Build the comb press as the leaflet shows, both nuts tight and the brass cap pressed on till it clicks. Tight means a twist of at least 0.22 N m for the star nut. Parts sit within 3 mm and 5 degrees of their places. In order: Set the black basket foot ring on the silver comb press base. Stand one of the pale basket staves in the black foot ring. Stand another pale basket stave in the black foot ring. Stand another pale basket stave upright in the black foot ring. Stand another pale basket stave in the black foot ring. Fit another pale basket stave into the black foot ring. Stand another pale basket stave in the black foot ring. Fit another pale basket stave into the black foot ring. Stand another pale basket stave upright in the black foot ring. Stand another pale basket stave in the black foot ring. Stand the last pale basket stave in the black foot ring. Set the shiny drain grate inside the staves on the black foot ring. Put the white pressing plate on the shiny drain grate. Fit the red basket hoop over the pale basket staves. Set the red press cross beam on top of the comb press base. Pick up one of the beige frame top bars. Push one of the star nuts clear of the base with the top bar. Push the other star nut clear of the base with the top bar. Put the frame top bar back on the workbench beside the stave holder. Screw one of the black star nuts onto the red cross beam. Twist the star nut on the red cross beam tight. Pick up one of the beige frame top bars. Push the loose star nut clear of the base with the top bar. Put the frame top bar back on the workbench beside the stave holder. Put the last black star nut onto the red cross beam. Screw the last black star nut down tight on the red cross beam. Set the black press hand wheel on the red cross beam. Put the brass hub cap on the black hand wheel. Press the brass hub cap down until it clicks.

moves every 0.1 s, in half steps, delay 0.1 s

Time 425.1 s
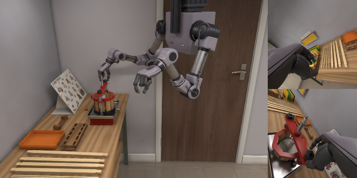C521 R441634663500600501414501449023t515520625i523573625m505543574r489540566l473537560e530609713 L509597505477595481586529542022t515472624i522434626m505435625r489460566l473463560e582619556

R525498466
R530500490
R523502532
R499500557
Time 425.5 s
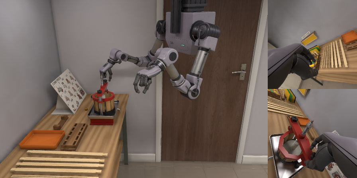C521 R446634660500600501414501449022t515521624i523573625m505543574r489540566l473537560e533612709 L509597505477595481586529542022t515472624i522434626m505435625r489460566l473463560e582619556

R473500555
R455502543t500500501i499491500
R451502518i499487499
R460500477500500500500
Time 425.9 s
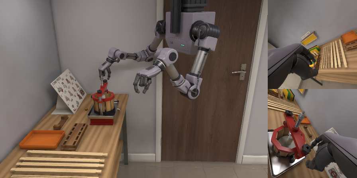C521 R442634669500600501414501449025t515521624i523577626m505543574r489540566l473537560e531602723 L509597505477596482586529542022t515472624i522434626m505435625r489460566l473463560e582619556

R476498449i500499500
R504500438i500502501
R526500439
R547500455t508506500i500501500
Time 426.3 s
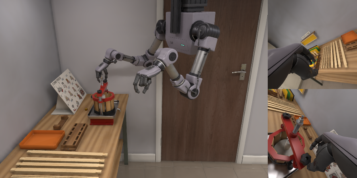C521 R437634661500600502414501449031t507511625i523572626m505543574r489540566l473537560e527610708 L508597506477596482586529542022t515472624i522434626m505435625r489460566l473463560e582619556

R550500480t510514500
R540500523t506512499
R521500551t501502499
R496500562t499499500
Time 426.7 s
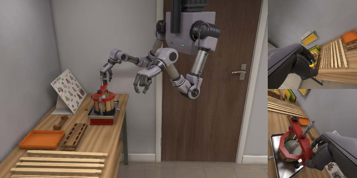C521 R446634660500600501414501449020t517523624i523572626m505543574r489540566l473537560e533612708 L509597505477596481586529542022t515472624i522434626m505435625r489460566l473463560e582619556

R474500558t498497500
R455502543i499492499
R450502517i499488499
R460502477i499493499
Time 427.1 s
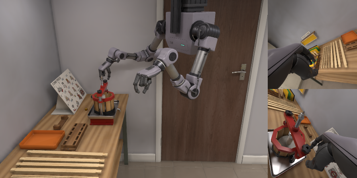C521 R440634670500600501414501449023t515520624i523574626m505543574r489540566l473537560e530602723 L509597506477596482586529542022t515472624i522434626m505435625r489460566l473463560e582619556

R477500450i500499500
R504500438i500501500
R526500439
R547500455t507507500i500501500
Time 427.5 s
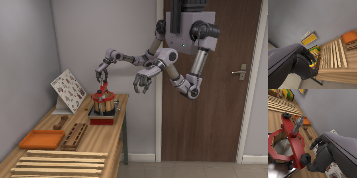C521 R436635662500600502414501449028t509514624i523571625m505543574r489540566l473537560e527610708 L509597506477595481586529542022t515472624i522434626m505435625r489460566l473463560e582619556

R552498481t510514500
R540500523t506513499
R521502551t501503500
R496500562t498499500
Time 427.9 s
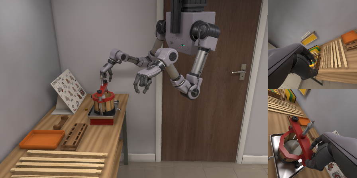C521 R446635660500600501414501449020t517523624i523572625m505543574r489540566l473537560e533612708 L509597505477596481586529542022t515472624i522434626m505435625r489460566l473463560e582619556

R473498555
R455500543
R450502517t500499500i499488499
R460502477i499492499
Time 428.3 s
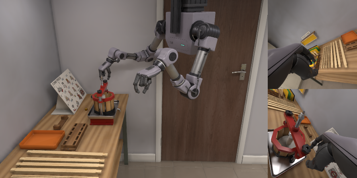C521 R440635670500600501414501449023t515521624i523574626m505543574r489540566l473537560e531602723 L509597506477596482586529542022t515472624i522434626m505435625r489460566l473463560e582619556

R476500449i500499500
R504500438
R527500440
R547500455i500501500
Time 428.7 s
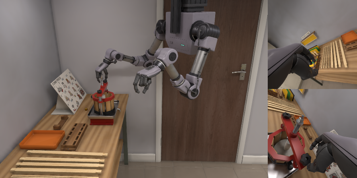C521 R436635662500600502414501449028t508514624i523571625m505543574r489540566l473537560e527610708 L508597506477595481586529542022t515472624i522434626m505435625r489460566l473463560e582619556

R550500480t510514500
R540500523t506512500
R526500552t501503500
R496498562t499499500
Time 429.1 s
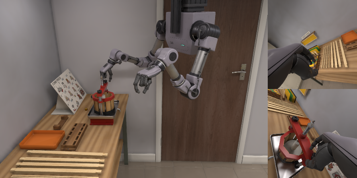C521 R446635658500600501414501449021t517522624i523572625m505543574r489540566l473537560e534613707 L509597505477596481586529542022t515472624i522434626m505435625r489460566l473463560e582619556

R472500557
R453502545
R451502518t499499500i499488499
R460500477
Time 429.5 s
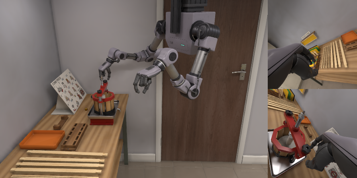C521 R440635670500600501414501449023t516521624i523574626m505543574r489540566l473537560e531602723 L509597506477596482586529542022t515472624i522434626m505435625r489460566l473463560e582619556

R476500449i500499500
R504500438
R527500440i500502500
R547500455t507506500
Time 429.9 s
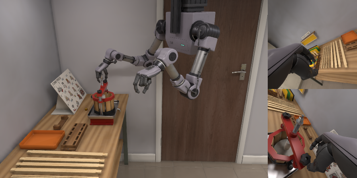C521 R437635661501600502414501449031t507511624i523572625m505543574r489540566l473537560e527610708 L508597506477596482586529542022t515472624i522434626m505435625r489460566l473463560e582619556

R550500480t510514500
R540500523t506513500
R524502551t501503500
R497500560t499499500
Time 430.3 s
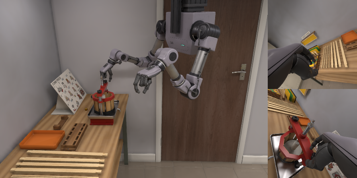C521 R446635660500600501414501449020t517523624i523573625m505543574r489540566l473537560e534612708 L509597505477596481586529542022t515472624i522434626m505435625r489460566l473463560e582619556

R472498557t498497500
R453500545i499492500
R451502518i499487499
R468502473
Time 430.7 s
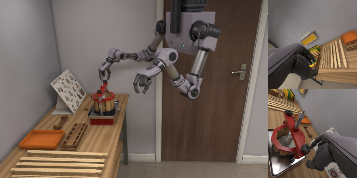C521 R441635669500600501414501449024t515521624i523577626m505543574r489540566l473537560e531602723 L509597506477596482586529542022t515472624i522434626m505435625r489460566l473463560e582619556

R488500453i500499500
R515500464i500502500
R528500486
R522500497i500501500
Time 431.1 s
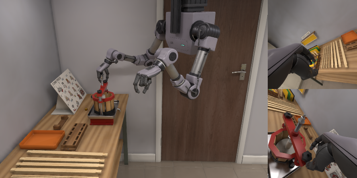C521 R438635663500600501414501449025t513518624i523571625m505543574r489540566l473537560e528609712 L509597505477595481586529542022t515472624i522434626m505435625r489460566l473463560e582619556

Rt502503500
Rt501501500
hold
R502500497
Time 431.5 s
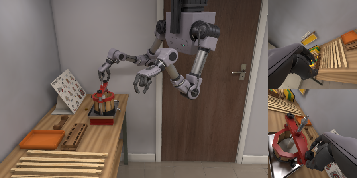C521 R441635663500600501414501449023t515520624i523572625m505543574r489540566l473537560e530609712 L509597505477596481586529542022t515472624i522434626m505435625r489460566l473463560e582619556

R513500480
R525500466
R529500492
R521500531
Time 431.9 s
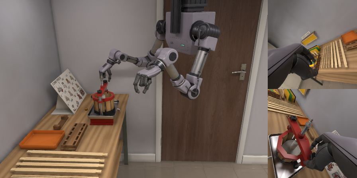C521 R445635658500600501414501449022t515520624i523572625m505543574r489540566l473537560e532612708 L509597505477595481586529542022t515472624i522434626m505435625r489460566l473463560e582619556

R499500557
R475500556
R453502545
R448502519i499487499
